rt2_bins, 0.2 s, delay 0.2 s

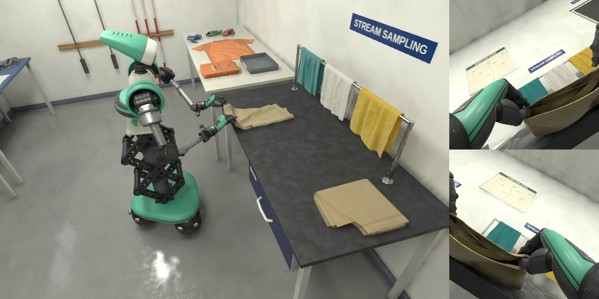R 533 -87 874, 91 25 -33, 32 9 94, 0, tips 16 39 125, 22 52 126, 4 49 126, -12 47 122, -28 84 110. L 535 130 876, 91 -26 -33, -31 10 -94, 0, tips 16 -37 125, 21 -51 126, 3 -48 126, -12 -47 122, -27 -49 110. Base. Camera 176 -1558 1830, 15 77 -62, 97 -24 -7

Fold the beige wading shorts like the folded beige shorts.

0 129 127 128 128 129 128 255 128 128 128 128 128 128 128 128 128 128 128 128 128 128 128 129 128 128 128 128 128 255 128 128 128 128 128 128 128 128 128 128 128 128 128 128 128 128 128 128
